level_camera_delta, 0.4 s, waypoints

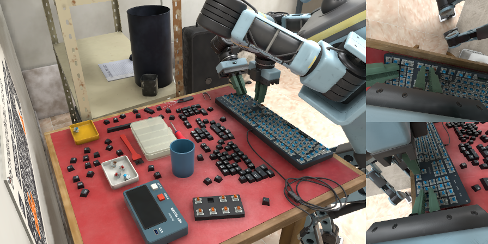R 203 557 1070, 30 68 -67, -89 -5 -45, 10. L 255 551 1007, -5 100 -2, 45 1 -89, 10. Base. Camera 1346, -1 54 84, 100 2 0

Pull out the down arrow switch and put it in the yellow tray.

R501510501502500500499 L500509500499499499501 B500500500
